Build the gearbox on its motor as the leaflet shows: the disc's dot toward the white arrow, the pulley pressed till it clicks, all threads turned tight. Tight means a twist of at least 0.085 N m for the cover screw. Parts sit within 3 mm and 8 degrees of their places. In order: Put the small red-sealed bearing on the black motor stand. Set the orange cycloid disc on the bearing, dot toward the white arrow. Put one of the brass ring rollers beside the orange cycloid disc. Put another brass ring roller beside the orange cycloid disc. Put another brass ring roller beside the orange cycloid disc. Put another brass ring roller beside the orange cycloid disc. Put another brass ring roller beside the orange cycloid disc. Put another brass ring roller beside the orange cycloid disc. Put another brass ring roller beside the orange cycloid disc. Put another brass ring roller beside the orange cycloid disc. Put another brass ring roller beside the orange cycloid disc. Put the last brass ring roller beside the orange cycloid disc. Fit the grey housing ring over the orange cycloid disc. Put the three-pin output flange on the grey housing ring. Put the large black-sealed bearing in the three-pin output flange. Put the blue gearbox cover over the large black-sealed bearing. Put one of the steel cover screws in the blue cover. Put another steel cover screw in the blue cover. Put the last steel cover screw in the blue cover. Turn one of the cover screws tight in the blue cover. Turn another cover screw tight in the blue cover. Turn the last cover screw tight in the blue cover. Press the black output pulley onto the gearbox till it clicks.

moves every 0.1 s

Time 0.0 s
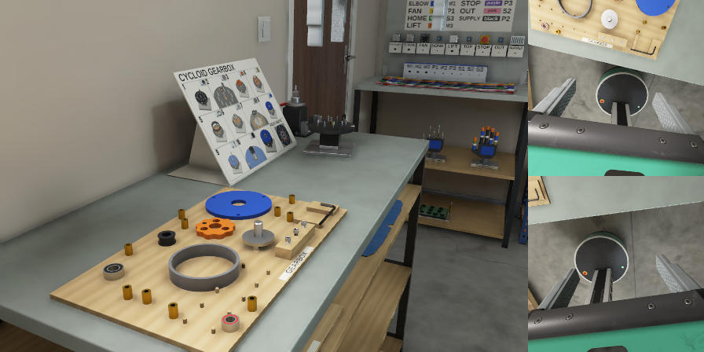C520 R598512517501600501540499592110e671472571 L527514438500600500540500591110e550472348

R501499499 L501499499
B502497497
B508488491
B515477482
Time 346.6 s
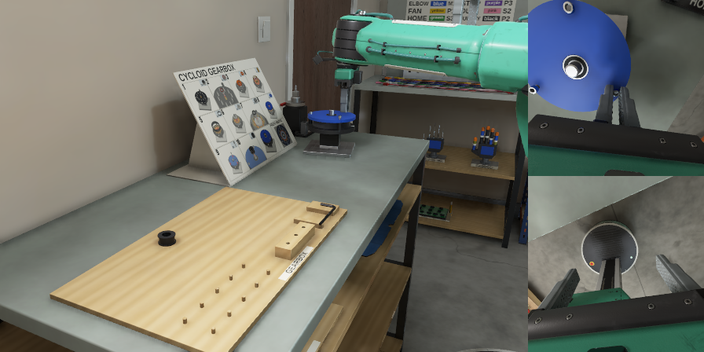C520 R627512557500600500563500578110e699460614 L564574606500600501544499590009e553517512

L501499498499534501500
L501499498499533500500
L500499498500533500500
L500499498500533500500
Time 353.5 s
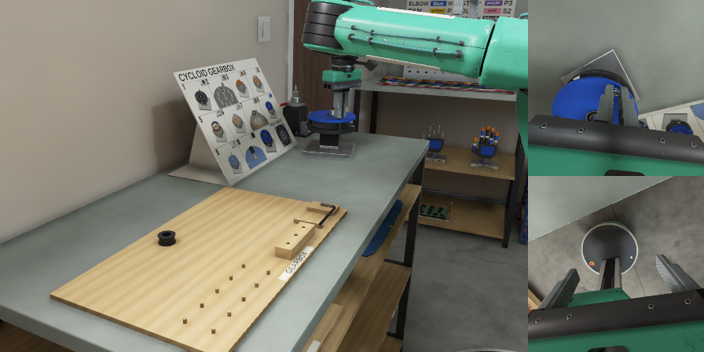C520 R627512557500600500563500578110e699460614 L556573579500600500413500451009e535509489

L501499498500558499500e500504501
L501499498500558499500
L501499498500558500500
L501499498500558500500
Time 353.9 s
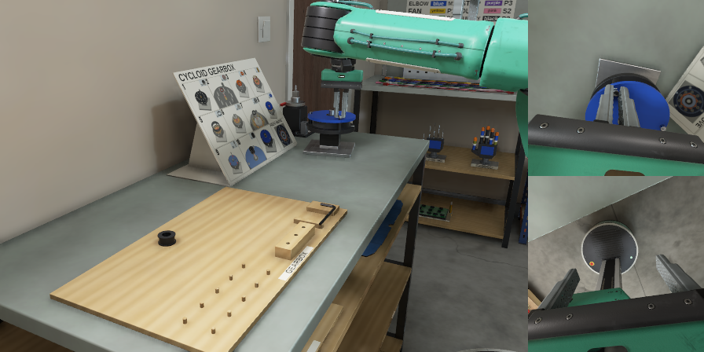C520 R627512557500600500563500578110e699460614 L556573579500600500407499536009e534511488

L501499498499558499500
L502499498499558499500
L502499498500558499500
L502499498500557499500
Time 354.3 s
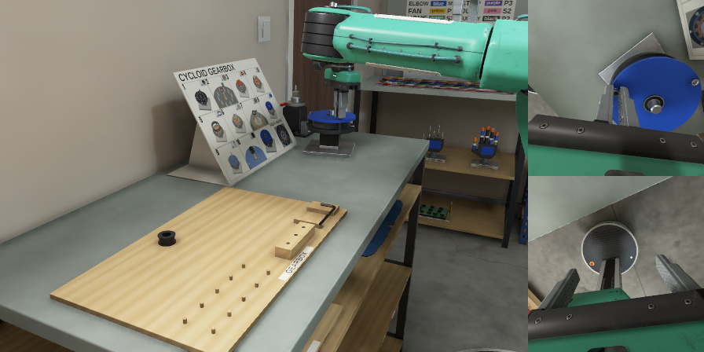C520 R627512557500600500563500578110e699460614 L556573579500600500467500594009e534513488

L502499498500558499500
L502499498500558500500
L502499498500559500500e501501502
L502499498499558499500
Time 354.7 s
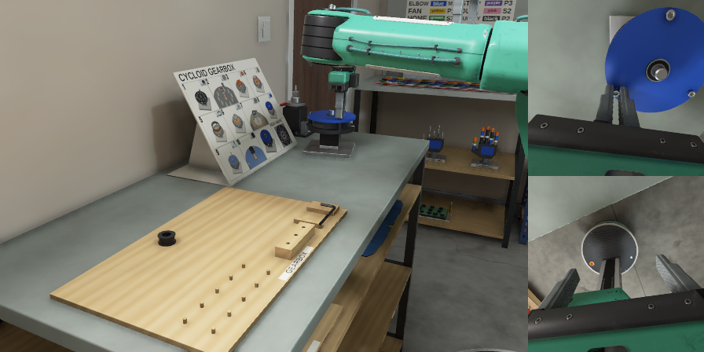C520 R627512557500600500563500578110e699460614 L556573579500600501550500586009e534514488

L502499498499557499500
L502499498499558499500
L502500498500558500500
L502500498500554500500
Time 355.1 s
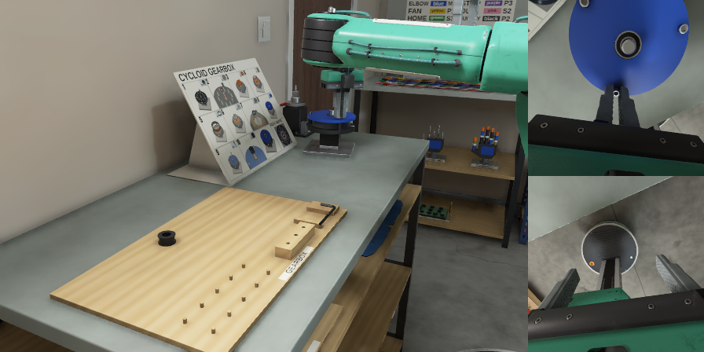C520 R627512557500600500563500578110e699460614 L556573579499600501598500518009e534515488

L502499498500534499500
L502499498499513499500
hold
hold
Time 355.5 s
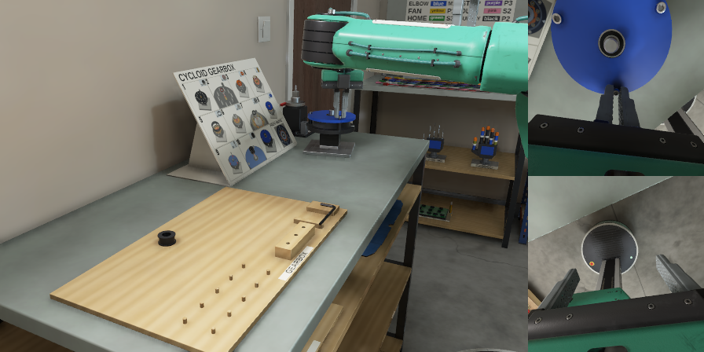C520 R627512557500600500563500578110e699460614 L556573579500600500600500497009e534516489

L501499498500500500500
hold
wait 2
L500499499500500500500
hold
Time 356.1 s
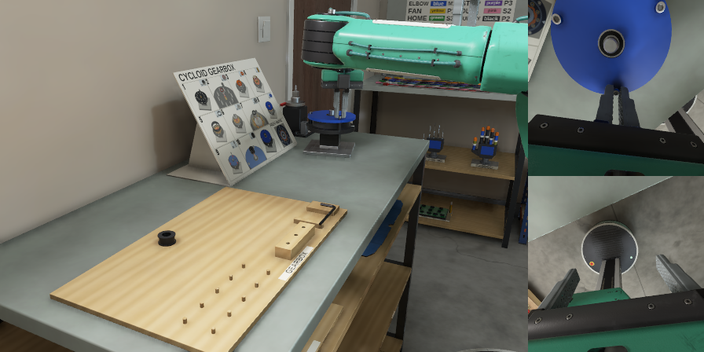C520 R627512557500600500563500578110e699460614 L556573579500600500600500496009e534516489

hold
hold
L501499498500495500510
L501499498500474500508
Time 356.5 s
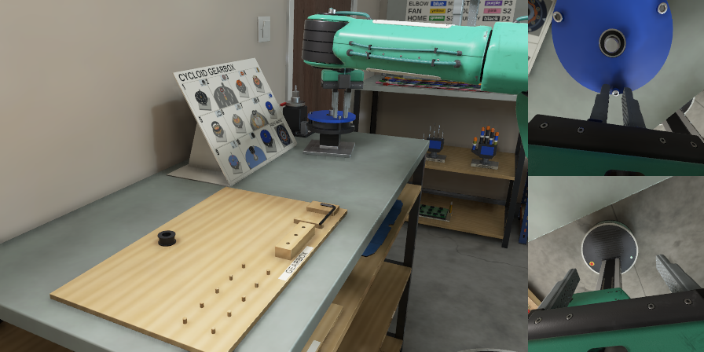C520 R627512557500600500563500578110e699460614 L556573579500600500600500504018e534516489

L501499498500452500500
L501499498500443500500
L501499498500441500500
L500499499500441501500
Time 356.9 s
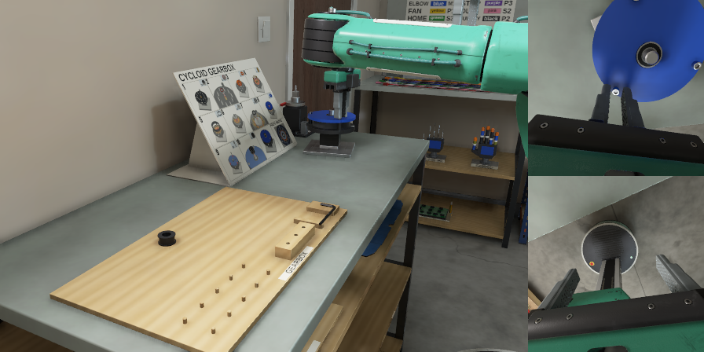C520 R627512557500600500563500578110e699460614 L557573579500600499563500577017e534515489

L500499499500441501500
L500499499501441501500
L500499498501441500500
L500499498500441500500e501496501
